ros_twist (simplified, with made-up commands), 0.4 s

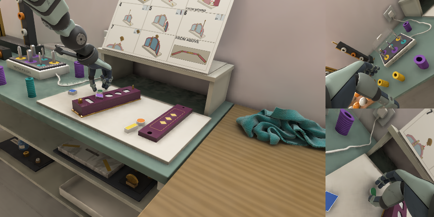R 596 -239 796, -1 0 -100, 96 -28 0, 30, tips 13 18 104, 20 61 105, 5 60 106, -9 34 55. L 485 242 932, 0 0 -100, -100 0 0, 81, tips 13 10 103, 18 -89 104, 3 -89 105, -11 -90 102. Base. Camera -48 -674 1096, 86 27 -43, 34 -94 9

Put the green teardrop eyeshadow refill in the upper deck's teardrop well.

right_twist: {linear: {x: 0.001, y: 0.000, z: -0.023}, angular: {x: 0.01, y: 0.01, z: 0.00}}
right_gripper: {position: 0.021}
right_thumb: {thumb_x: 0.000, thumb_y: 0.009, thumb_z: -0.001}
right_index: {index_x: 0.000, index_y: -0.008, index_z: -0.001}
right_middle: {middle_x: 0.000, middle_y: -0.008, middle_z: -0.002}
right_ring: {ring_x: 0.000, ring_y: 0.000, ring_z: 0.000}
left_twist: {linear: {x: 0.000, y: 0.000, z: 0.000}, angular: {x: 0.00, y: 0.00, z: 0.00}}
left_gripper: {position: 0.081}
left_thumb: {thumb_x: 0.000, thumb_y: 0.000, thumb_z: 0.000}
left_index: {index_x: 0.000, index_y: 0.000, index_z: 0.000}
left_middle: {middle_x: 0.000, middle_y: 0.000, middle_z: 0.000}
left_ring: {ring_x: 0.000, ring_y: 0.000, ring_z: 0.000}
cmd_vel: {linear: {x: 0.000, y: 0.000}, angular: {z: 0.000}}
